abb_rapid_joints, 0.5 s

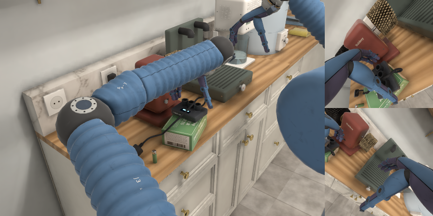R joints 36 80 15 111 82 -98 18, 545 -639 257, 0 0 -100, 100 0 0, 116, tips 15 -27 139, 23 111 142, 6 111 142, -11 112 137. L joints 112 -12 -88 84 66 -96 97, 621 -391 112, 0 0 -100, -100 -5 0, 116, tips 15 27 138, 23 -110 142, 6 -110 142, -11 -111 137. Torso joints 230. Camera 90 355 636, 58 -63 -52, -76 -65 -5
T_ROB_R: MoveAbsJ [35.9,80.0,15.4,111.1,82.5,-98.4,18.1], vmax, fine, tool0;
T_ROB_R: g_MoveTo 116.2;
T_ROB_R: Set_thumb [15.0,-27.0,138.7];
T_ROB_R: Set_index [23.0,110.7,142.2];
T_ROB_R: Set_middle [6.0,111.0,142.1];
T_ROB_R: Set_ring [-10.5,111.5,137.5];
T_ROB_L: MoveAbsJ [111.8,-11.7,-87.7,84.1,65.6,-95.9,97.0], vmax, fine, tool0;
T_ROB_L: g_MoveTo 116.2;
T_ROB_L: Set_thumb [14.5,27.2,138.5];
T_ROB_L: Set_index [23.0,-110.3,142.0];
T_ROB_L: Set_middle [6.0,-110.4,142.1];
T_ROB_L: Set_ring [-11.0,-111.2,137.1];
Set_torso [229.7];

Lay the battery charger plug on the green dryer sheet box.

T_ROB_R: MoveAbsJ [36.0,80.1,15.0,111.1,82.5,-98.2,18.2], vmax, fine, tool0;
T_ROB_L: MoveAbsJ [115.1,-1.1,-85.6,94.5,69.3,-90.9,97.2], vmax, fine, tool0;
T_ROB_L: g_MoveTo 92.8;
T_ROB_L: Set_thumb [14.7,11.6,144.0];
T_ROB_L: Set_index [22.9,-93.4,141.9];
T_ROB_L: Set_middle [5.9,-93.8,142.1];
T_ROB_L: Set_ring [-10.9,-94.4,137.1];
